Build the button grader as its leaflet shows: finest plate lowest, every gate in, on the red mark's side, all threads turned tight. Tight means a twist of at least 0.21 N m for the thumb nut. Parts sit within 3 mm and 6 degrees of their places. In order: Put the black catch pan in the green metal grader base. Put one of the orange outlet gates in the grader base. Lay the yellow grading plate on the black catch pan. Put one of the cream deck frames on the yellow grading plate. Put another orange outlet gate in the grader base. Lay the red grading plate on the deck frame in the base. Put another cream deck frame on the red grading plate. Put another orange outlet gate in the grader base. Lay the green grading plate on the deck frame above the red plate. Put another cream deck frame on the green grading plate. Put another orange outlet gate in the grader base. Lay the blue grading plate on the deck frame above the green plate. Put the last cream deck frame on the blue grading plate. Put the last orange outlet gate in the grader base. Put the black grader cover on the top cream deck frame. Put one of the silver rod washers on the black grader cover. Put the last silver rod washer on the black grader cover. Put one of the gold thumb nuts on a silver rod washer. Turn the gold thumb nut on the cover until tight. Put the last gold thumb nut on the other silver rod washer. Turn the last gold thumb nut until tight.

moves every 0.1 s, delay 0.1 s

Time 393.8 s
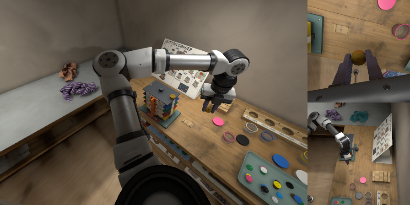C547 R559603335502600500599498488027e469549325 E510547

R465480525500457501500e475489483
R460486528500457500500e471503486
R455491532500457500500e471505485
R453495533500457500500e472499481
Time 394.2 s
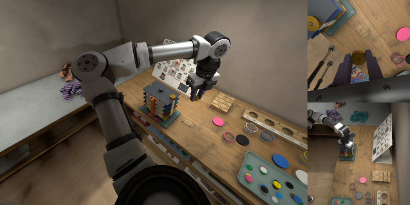C547 R543597347502600500588499548027e457548318 E510547

R452494534500457501500e476492479
R452494534500457501500
R452495534500457500500
R453495534501457500500
